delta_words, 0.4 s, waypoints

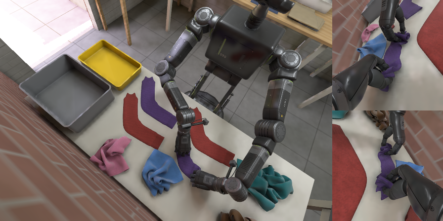R 158 877 186, 0 100 -1, 2 -1 -100, 13, tips 15 35 124, 21 62 125, 4 63 125, -12 58 122, -27 60 110. L 231 877 38, -1 100 1, 94 1 -35, 13, tips 15 -35 124, 21 -63 125, 4 -63 125, -13 -59 122, -28 -60 110. Base. Camera 892, 6 90 42, 100 -7 0

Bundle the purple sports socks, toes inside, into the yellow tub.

R down 1 near 4 tipaway 0t500501500i501500500m500501500r500501500l500500499 L left 2 down 1 away 1 tipaway 0 open 2t500503501i500501501m500502500r500496500l501496500 B500500500
